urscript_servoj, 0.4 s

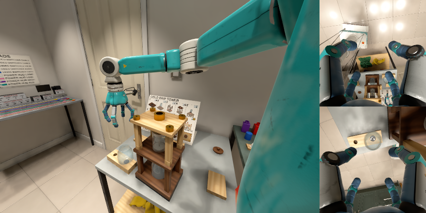R joints 65 48 -64 77 -101 85 88, 539 -279 274, 0 0 -100, -67 74 0, 78, tips 0 -46 123, 45 0 123, 0 45 123, -45 0 123. L joints 69 84 -32 128 -63 109 117, 307 320 534, 1 0 -100, 63 77 0, 77, tips 0 45 123, 45 0 123, 0 -46 123, -46 0 123. Torso joints 591. Base. Head -50 20. Camera 136 -71 486, 60 -72 -34, -77 -64 0
servoj([1.1301, 0.8360, -1.1119, 1.3408, -1.7599, 1.4891, 1.5376]) # right
rq_move(98) # right
set_thumb([0.000, -0.046, 0.123]) # right
set_index([0.045, 0.000, 0.123]) # right
set_middle([0.000, 0.045, 0.123]) # right
set_ring([-0.045, 0.000, 0.123]) # right
servoj([1.2039, 1.4686, -0.5526, 2.2336, -1.0972, 1.9084, 2.0480]) # left
rq_move(98) # left
set_thumb([0.000, 0.045, 0.123]) # left
set_index([0.045, 0.000, 0.123]) # left
set_middle([0.000, -0.046, 0.123]) # left
set_ring([-0.046, 0.000, 0.123]) # left
set_torso([0.591])
set_base([0.000, 0.000, 0.0000])
set_head([-0.8712, 0.3481])

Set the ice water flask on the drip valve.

servoj([1.0293, 0.7318, -1.1664, 1.1895, -1.8436, 1.3310, 1.4774]) # right
set_thumb([0.000, -0.045, 0.122]) # right
set_index([0.046, 0.000, 0.123]) # right
set_base([0.000, 0.000, -0.0003])
